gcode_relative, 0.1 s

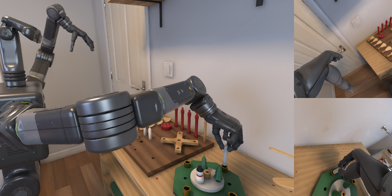R 582 -484 123, 8 -2 -100, 65 -76 6, 5, tips 15 34 125, 25 52 126, 6 55 126, -10 43 56, -22 41 51. L 330 304 452, 0 0 -100, -100 0 0, 96, tips 15 12 123, 21 -106 124, 4 -106 125, -13 -107 122, -28 -104 102. Base. Camera 113 -785 437, 49 83 -27, 86 -52 -4

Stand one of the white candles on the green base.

T1 G91 G1 X-0.1 Y0.2 Z-2.6 A0.0 B0.0 C0.0 S0.0
